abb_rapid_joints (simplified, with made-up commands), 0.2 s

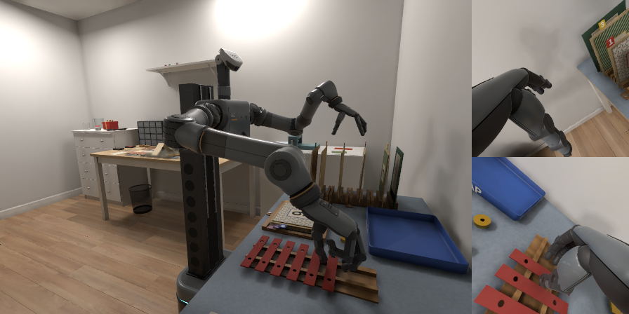R joints 33 81 -40 77 86 -44 1, 620 -557 37, -1 0 -100, 100 1 -1, 26, tips 17 25 123, 25 68 124, 6 68 124, -13 40 67. L joints 52 49 -30 117 47 -99 54, 599 154 233, 0 0 -100, -100 0 0, 96, tips 17 13 122, 29 -106 123, 6 -107 125, -18 -107 121. Torso joints 576. Base. Camera 655 -1051 348, -46 87 -19, 89 46 -3
T_ROB_R: MoveAbsJ [32.9,80.9,-40.3,77.1,86.3,-43.7,1.3], v10, fine, tool0;
T_ROB_R: g_MoveTo 26.2;
T_ROB_R: Set_thumb [16.6,25.1,123.4];
T_ROB_R: Set_index [25.4,67.9,124.4];
T_ROB_R: Set_middle [5.6,67.9,124.1];
T_ROB_R: Set_ring [-13.1,40.4,66.7];
T_ROB_L: MoveAbsJ [51.8,49.5,-30.4,116.6,47.1,-99.1,53.9], v10, fine, tool0;
T_ROB_L: g_MoveTo 96.0;
T_ROB_L: Set_thumb [16.9,12.6,122.0];
T_ROB_L: Set_index [29.1,-106.0,123.5];
T_ROB_L: Set_middle [5.6,-106.9,124.6];
T_ROB_L: Set_ring [-18.0,-107.0,121.0];
Set_torso [576.5];
Set_base [0.0,0.0,0.0];

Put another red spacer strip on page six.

T_ROB_R: MoveAbsJ [33.0,79.8,-40.6,76.0,85.8,-43.2,0.9], v40, fine, tool0;
T_ROB_R: g_MoveTo 26.6;
T_ROB_R: Set_thumb [16.7,25.8,123.0];
T_ROB_R: Set_index [25.7,67.5,124.2];
T_ROB_R: Set_middle [5.6,68.5,123.9];
T_ROB_R: Set_ring [-13.2,40.5,66.1];
T_ROB_L: MoveAbsJ [51.9,49.5,-30.4,116.5,47.0,-99.1,53.9], v10, fine, tool0;
